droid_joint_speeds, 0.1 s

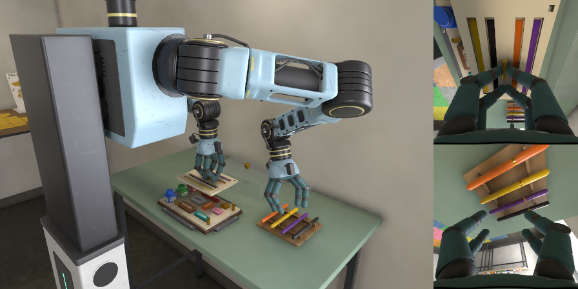R joints 82 45 -118 107 -108 83 -85, 374 -259 84, -13 -36 -93, 90 -43 4, 59, tips 19 -37 131, 19 38 131, -19 37 131, -19 -37 131. L joints 71 24 -103 113 -115 74 92, 326 9 104, 0 -8 -100, 100 -2 0, 0, tips 19 6 130, 19 -10 131, -19 -5 130, -19 4 130. Torso joints 780. Base. Camera -318 -652 557, 67 66 -35, 70 -71 0

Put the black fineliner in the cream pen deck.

[0.18, 0.25, -0.29, 0.01, -0.27, -0.24, -0.94, 0.47, 0.000, 0.000, 0.000, 0.000, 0.000, 0.000, 0.000, 0.000, 0.000, 0.000, 0.000, 0.000, -0.08, -0.19, -0.04, -0.10, -0.09, 0.00, 0.12, 1.00, 0.000, 0.000, 0.000, 0.000, 0.000, 0.000, 0.000, 0.000, 0.000, 0.000, 0.000, 0.000, 0.005, 0.000, 0.000, 0.00]
